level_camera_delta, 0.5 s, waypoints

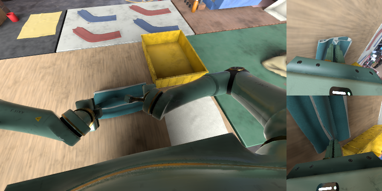R 16 450 252, -12 81 57, -16 -59 79, 3. L -207 450 187, -11 81 58, -15 -59 79, 8. Base. Camera 1289, 0 87 49, 100 0 0

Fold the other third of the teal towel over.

R500510499501500500497 L500509498501500500496 B500500500
